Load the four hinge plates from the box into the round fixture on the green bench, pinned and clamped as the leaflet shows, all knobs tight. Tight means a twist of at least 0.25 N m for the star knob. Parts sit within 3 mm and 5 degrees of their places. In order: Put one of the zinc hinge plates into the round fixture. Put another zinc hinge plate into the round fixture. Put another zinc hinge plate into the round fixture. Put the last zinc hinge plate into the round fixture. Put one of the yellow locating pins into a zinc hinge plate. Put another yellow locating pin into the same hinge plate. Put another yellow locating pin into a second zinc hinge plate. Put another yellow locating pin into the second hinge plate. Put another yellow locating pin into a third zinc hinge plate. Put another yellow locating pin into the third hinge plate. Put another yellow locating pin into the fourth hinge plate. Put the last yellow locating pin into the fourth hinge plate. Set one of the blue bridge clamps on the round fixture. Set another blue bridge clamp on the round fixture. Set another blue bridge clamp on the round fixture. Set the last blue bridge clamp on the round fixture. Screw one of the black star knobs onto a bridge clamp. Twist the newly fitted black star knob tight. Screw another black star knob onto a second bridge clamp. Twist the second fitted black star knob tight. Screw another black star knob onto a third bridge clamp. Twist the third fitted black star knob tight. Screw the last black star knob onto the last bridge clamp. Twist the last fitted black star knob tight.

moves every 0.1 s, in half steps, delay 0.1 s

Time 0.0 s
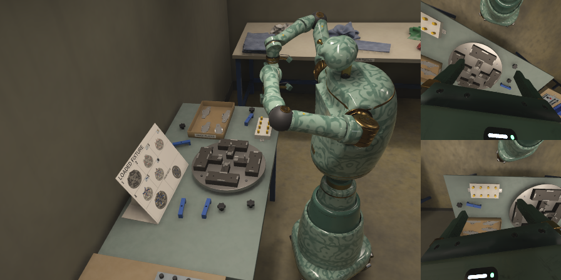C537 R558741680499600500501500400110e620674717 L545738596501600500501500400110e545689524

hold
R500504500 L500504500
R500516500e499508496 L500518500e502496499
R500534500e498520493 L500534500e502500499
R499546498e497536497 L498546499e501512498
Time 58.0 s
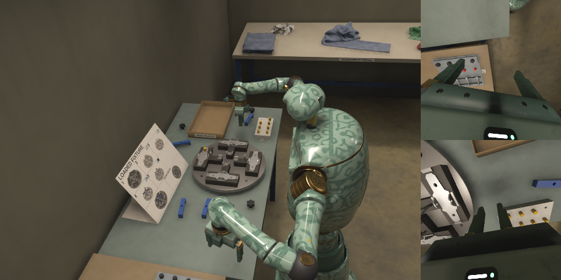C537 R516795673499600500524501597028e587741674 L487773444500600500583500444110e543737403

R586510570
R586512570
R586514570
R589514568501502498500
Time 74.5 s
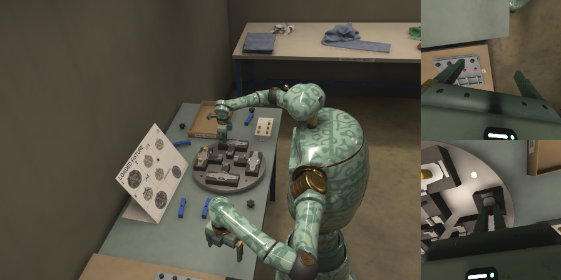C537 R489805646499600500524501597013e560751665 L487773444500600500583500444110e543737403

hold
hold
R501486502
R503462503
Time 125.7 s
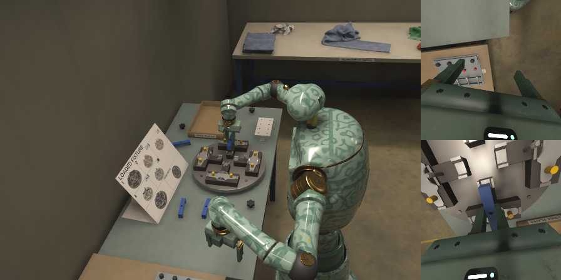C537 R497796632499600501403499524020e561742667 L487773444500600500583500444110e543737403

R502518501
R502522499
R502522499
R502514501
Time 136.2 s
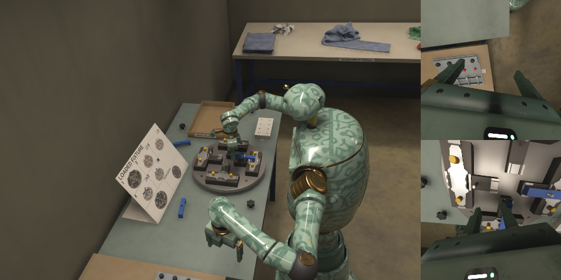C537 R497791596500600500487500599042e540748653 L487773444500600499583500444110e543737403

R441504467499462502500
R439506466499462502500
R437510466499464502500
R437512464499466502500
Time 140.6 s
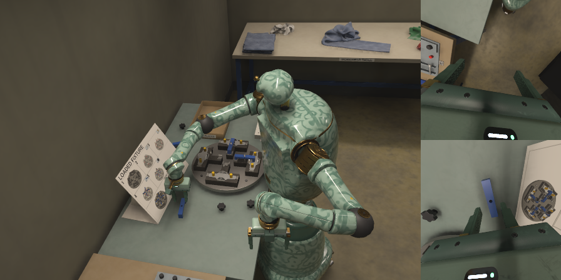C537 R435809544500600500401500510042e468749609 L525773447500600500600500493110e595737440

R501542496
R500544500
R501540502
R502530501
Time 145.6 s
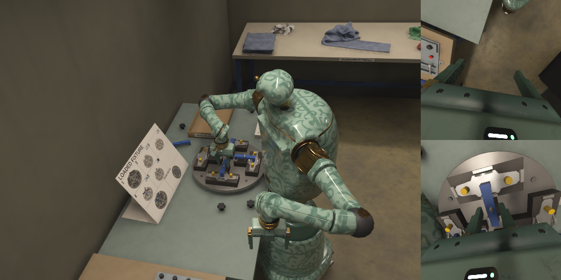C537 R486798590500600500403500525036e470751660 L525773447500600500600500493110e595737440

R447468570500526500506
R438482580500530500500
R436492582502530501500
R438498582502532499500
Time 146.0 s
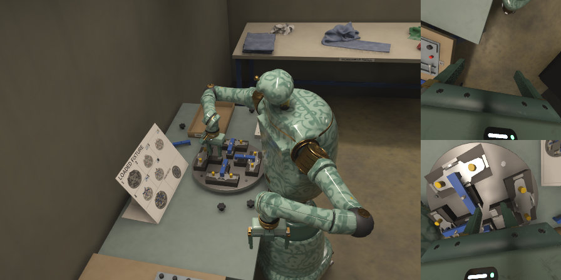C537 R475792605499600499410500543042e477745675 L525773447500600500600500493110e595737440

R437500584502534501500
R435504584502534501500
R437506584502536501500
R438508582502536501500
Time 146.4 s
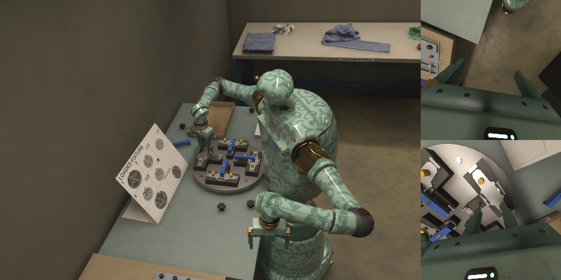C537 R461792623500600500423501564042e488742688 L525773447500600500600500493110e595737440

R438512582501536502500
R437514584501536502500
R437514584502534501500
R438518582502534501500
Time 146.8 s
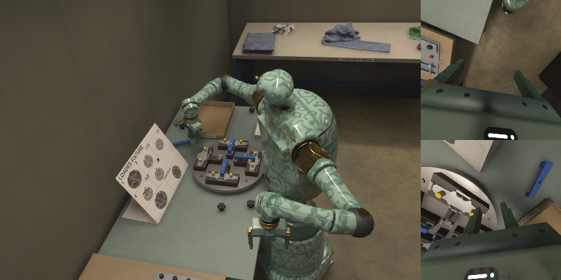C537 R447795641500600500443500582042e495741695 L525773447500600500600500493110e595737440

R438522580502534501500
R438526580502532501500
R441532577501530502500
R445538570501528502500
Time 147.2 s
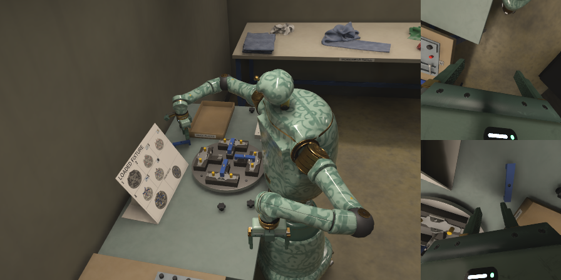C537 R434800658501600499465501594042e496742695 L525773447500600500600500493110e595737440

R458540555501522502500
R474538532502514501500
R487526515502508501500
hold
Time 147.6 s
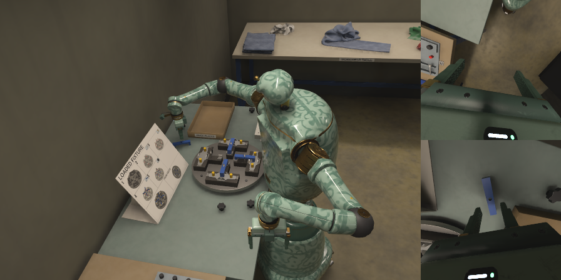C537 R426808668501600499479501598042e494745693 L525773447500600500600500493110e595737440

hold
R501500498
hold
hold
R501500498
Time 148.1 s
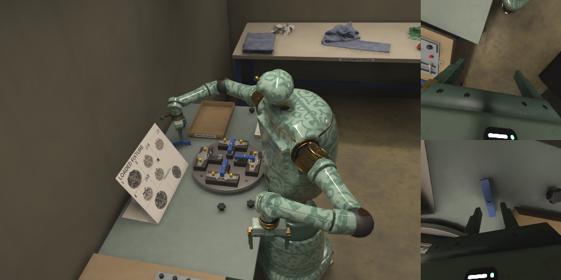C537 R426808668500600500480500598042e493745693 L525773447500600500600500493110e595737440

R499500498
hold
hold
hold
R499514496499502502500
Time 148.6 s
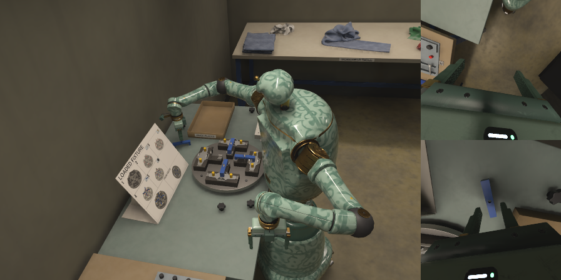C537 R425809668500600500480500598042e493745693 L525773447500600500600500493110e595737440

R498530493499504502500
R499542496
R500544500
R500540500
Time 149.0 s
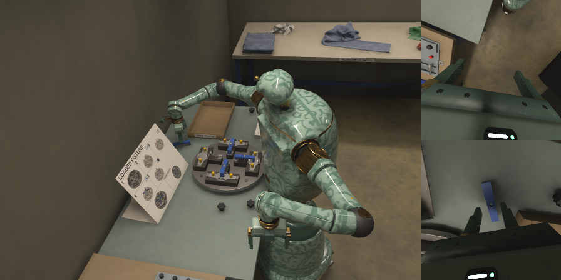C537 R425814667500600500482500598042e492747692 L525773447500600500600500493110e595737440

R500530500
R500516500
R502504501
hold
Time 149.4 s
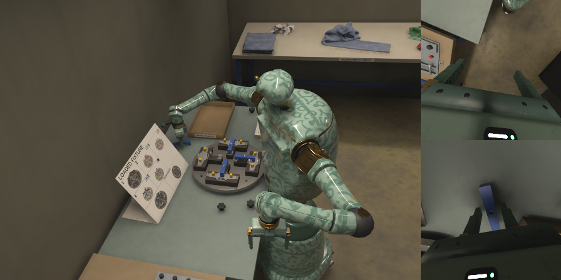C537 R425821667500600500482500598042e492750691 L525773447500600500600500493110e595737440

R500498500500500500460
R500498500500500500460
R500500500500500500463
hold
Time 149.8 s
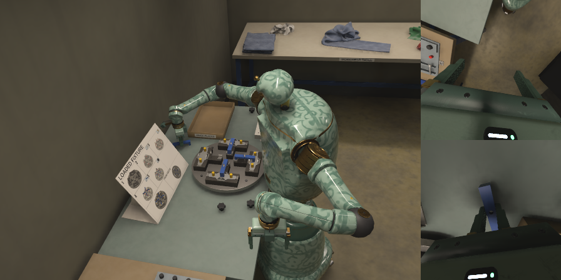C537 R425821667500600500482500598020e492750691 L525773447500600500600500493110e595737440

R502496501
R502476499500502500500
R505452495500506500500
R519428478500510500500
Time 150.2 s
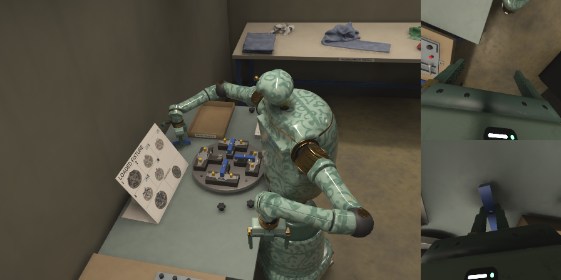C537 R425818667500600500483500599020e492749691 L525773447500600500600500493110e595737440

R535416458500512500500
R549422443500516500500
R561436432501518498500
R567448423499518498500
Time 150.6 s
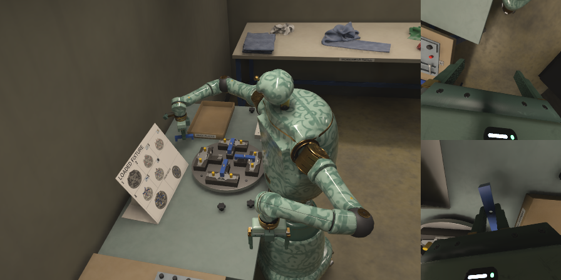C537 R433802658499600500493500600020e496744695 L525773447500600500600500493110e595737440

R572458420499518498500
R575468417498520499500
R576474415498520499500
R576482413499518498500
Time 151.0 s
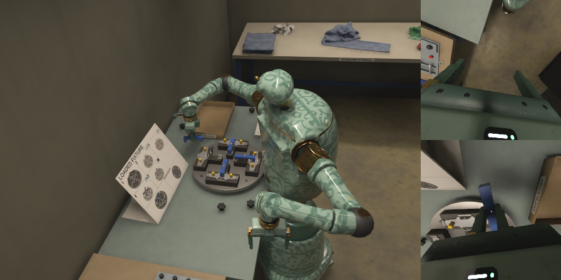C537 R449794641499600500508500600020e497742696 L525773447500600500600500493110e595737440

R576488413501518498500
R576496415501516498500
R572504422499514498500e464516467
R553512442499510498500
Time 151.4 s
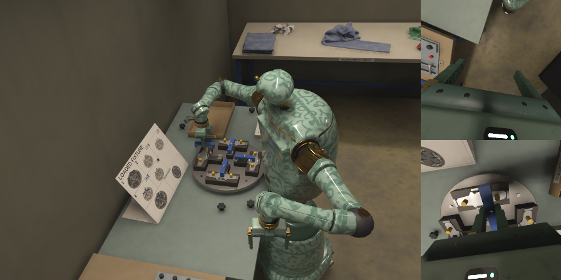C537 R464792623499600500520500598020e491745691 L525773447500600500600500493110e595737440

R533516464498506499500
R515512483
hold
R502498499
